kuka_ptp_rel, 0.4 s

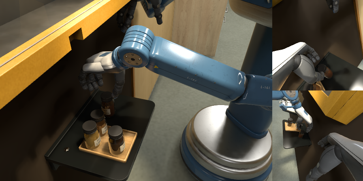R joints 37 34 -32 139 32 -116 52, 576 -176 263, 0 0 -100, 100 0 0, 136, tips 21 -15 175, 30 148 177, 6 149 178, -18 150 173, -40 147 146. L joints 43 15 -34 84 60 -72 -31, 812 -9 126, 7 -15 -99, -41 90 -16, 57, tips 21 -27 176, 30 -106 178, 5 -106 178, -18 -107 173, -39 -110 155. Torso joints 437. Camera 984 593 598, -34 -71 -62, -89 45 -2

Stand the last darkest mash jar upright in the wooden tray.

L: PTP_REL {A1 -0.45, A2 -0.06, A3 -0.14, A4 -0.51, A5 -0.08, A6 0.67, A7 -0.60}
L: GRIP(63.3)
L: SET_thumb({thumb_x 0.0, thumb_y 1.2, thumb_z 0.0})
L: SET_middle({middle_x 0.0, middle_y -1.0, middle_z 0.0})
L: SET_ring({ring_x 0.0, ring_y -1.2, ring_z 0.0})
L: SET_little({little_x 0.0, little_y -1.0, little_z 0.0})
